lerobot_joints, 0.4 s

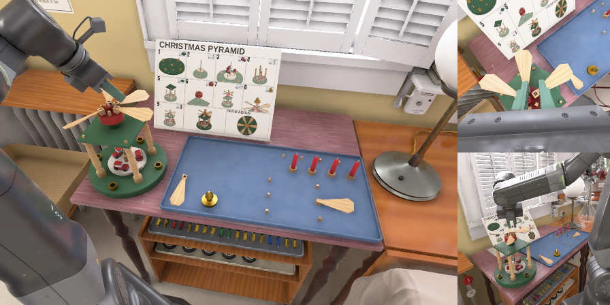R joints -59 8 94 -30 69 78, 399 261 267, 49 -8 -87, -18 -98 -1, 17. Torso joints 310. Base. Camera 61 -282 643, 60 38 -70, 54 -84 1
{"j1.pos": -59.4, "j2.pos": 7.5, "j3.pos": 94.3, "j4.pos": -29.5, "j5.pos": 69.1, "j6.pos": 78.5, "grip.pos": 16, "t1.pos": 309.8, "forward.pos": 0.0, "left.pos": 0.0, "turn_left.pos": 0.0}

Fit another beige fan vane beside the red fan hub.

{"j1.pos": -45.7, "j2.pos": 4.5, "j3.pos": 98.1, "j4.pos": -29.8, "j5.pos": 67.6, "j6.pos": 77.1, "grip.pos": 16, "t1.pos": 309.8, "forward.pos": -0.1, "left.pos": 0.2, "turn_left.pos": 0.0}
